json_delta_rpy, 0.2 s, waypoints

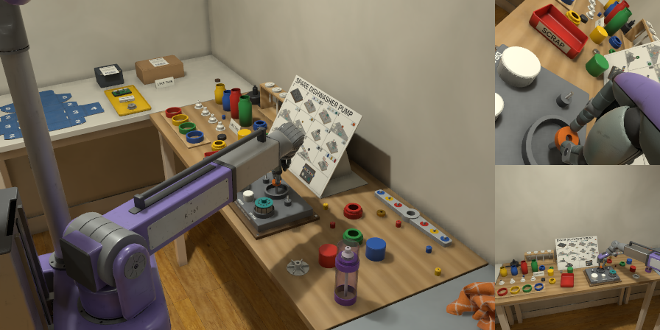R 582 482 938, 0 1 -100, 9 100 1, 1, tips 15 33 122, 16 62 122, 6 36 87, -8 31 78, -18 32 71. Base. Camera 101 -940 1856, 23 84 -50, 96 -29 -5

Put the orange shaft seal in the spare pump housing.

{"arm": {"position": {"x": -0.1, "y": -0.1, "z": -8.7}, "rotation": {"roll": -0.1, "pitch": 0.0, "yaw": 0.0}, "thumb": {"thumb_x": -0.1, "thumb_y": -0.2, "thumb_z": 0.1}, "index": {"index_x": -0.2, "index_y": 0.1, "index_z": 0.2}, "middle": {"middle_x": 0.0, "middle_y": -0.8, "middle_z": 0.4}, "ring": {"ring_x": -0.1, "ring_y": 0.2, "ring_z": -0.8}, "little": {"little_x": -0.2, "little_y": 0.5, "little_z": 0.1}}, "base": {"forward": -0.1, "left": 0.0, "turn_left": 0.0}}
